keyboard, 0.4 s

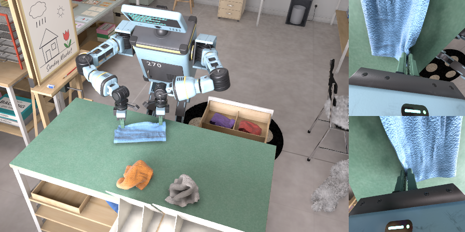R -246 1193 1392, 0 100 -5, 5 -5 -100, 6. L -34 1166 1396, 0 100 -1, 0 1 100, 6. Base. Camera 2019, 2 63 78, 100 -4 0

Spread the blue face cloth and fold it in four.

R> a16 r36 s21 i3 q1 L> a5 r21 s15 q3
